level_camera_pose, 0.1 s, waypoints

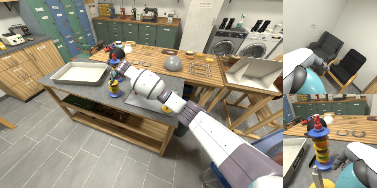R -207 504 688, -55 82 14, 30 4 95, 70, tips 22 -4 153, 21 118 154, 9 55 93. L -508 69 320, -52 52 68, 80 0 61, 119, tips 21 13 152, 30 -130 154, 6 -130 154. Base. Head -2 45. Camera 688, 0 70 71, 100 0 0
R448626422445582514530504595070t500500500i500500500m500500500 L373517330448552568580500561119t500500500i500500500m500500500 B500500500 E500500

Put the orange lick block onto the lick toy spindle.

R452623420445582514530504595062t499505500i500496500m500500499 L373517330448552568580500560119
